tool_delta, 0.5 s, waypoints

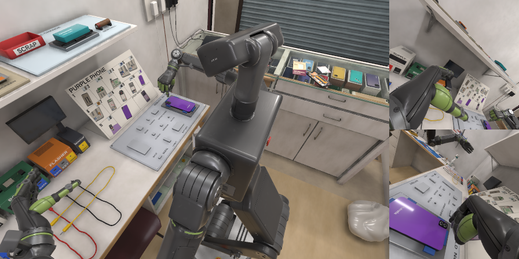R -162 701 885, -14 95 -26, -44 -30 -85, 0, tips 21 44 80, 18 46 124, 6 43 74, -10 40 66, -22 39 60. L -371 464 245, 19 18 97, 97 11 -21, 96, tips 15 12 123, 21 -106 124, 4 -106 125, -13 -107 122, -28 -104 102. Base. Camera 773, -1 75 66, 100 1 0

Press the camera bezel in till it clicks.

R517476464492473542500t500500500i500502501m500501500r500500501l500500501 L500501500500500500500t500500500
